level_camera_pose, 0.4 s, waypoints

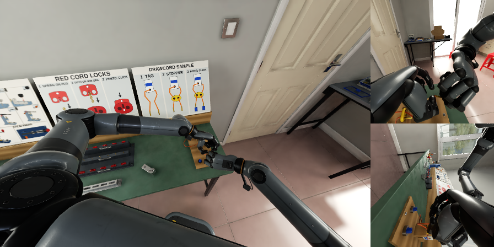R 124 576 283, -29 63 72, -95 -28 -14, 0, tips 17 39 108, 24 52 109, 6 44 68, -13 42 60. L 124 566 304, 26 83 -49, -92 6 -38, 5, tips 17 -31 108, 25 -62 109, 6 -44 74, -13 -40 67. Base. Head 15 49. Camera 1455, 0 75 66, 100 0 0
R531644321471563572405472486000t500500500i500500500m500500500r500500500 L531642326526583451408506462005t500500500i500500500m500500500r500500500 B500500500 E500500

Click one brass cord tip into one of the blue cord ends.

Rt501503499i500498499 L531643325526584451408506462006m500500499r500501500
